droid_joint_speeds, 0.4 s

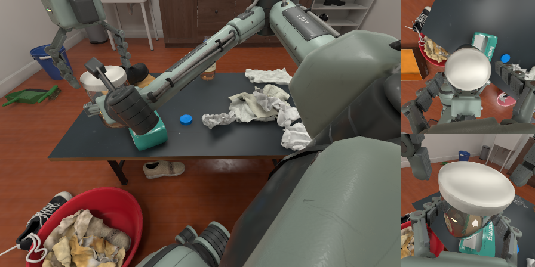R joints 100 50 -115 137 17 -90 107, 571 -182 158, 90 -15 -41, -17 -99 0, 96. L joints 103 -14 -82 49 97 -101 -110, 565 -181 228, 0 0 -100, 9 -100 0, 116. Torso joints 14. Camera 125 -58 427, 49 -51 -71, -72 -70 0

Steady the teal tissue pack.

[0.00, 0.00, 0.00, 0.00, 0.00, 0.00, 0.00, 0.25, 0.03, -0.01, 0.02, -0.04, 0.01, -0.03, -0.02, 0.00, 0.000]
